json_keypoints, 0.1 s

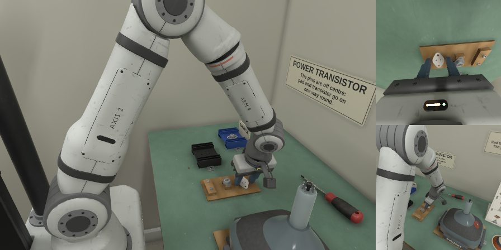R 494 120 787, 0 35 -94, -100 2 0, 40. Camera 189 -386 1285, 21 86 -47, 97 -24 -1
{"arm": {"points": [493.2, 77.6, 899.5, 523.3, 119.4, 787.1, 463.7, 120.5, 787.3]}}

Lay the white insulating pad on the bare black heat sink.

{"arm": {"points": [493.4, 78.5, 897.2, 523.6, 120.4, 784.9, 464.1, 121.5, 785.1]}}
